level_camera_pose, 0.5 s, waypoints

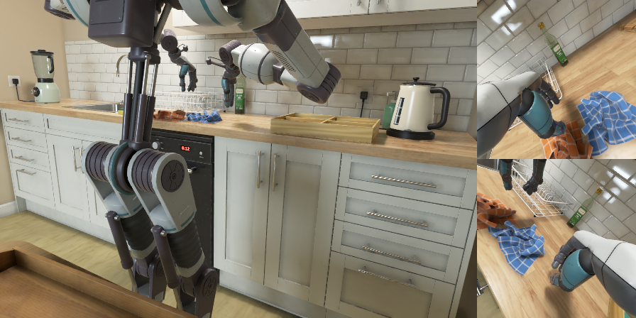R -47 114 1492, 0 100 2, 4 -2 100, 13, tips 21 41 153, 29 75 154, 6 74 154. L -264 55 1651, -1 100 0, -47 0 -88, 46, tips 21 -25 153, 30 -91 154, 6 -91 154. Base. Camera 1128, 1 25 97, 100 -3 0
R488529623500600502504498600013t500500500i500500500m500500500 L434514663499600500453500412046t500500500i500500500m500500500 B500500500

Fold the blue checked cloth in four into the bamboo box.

R470538627501600503520497598013 Lt500501500
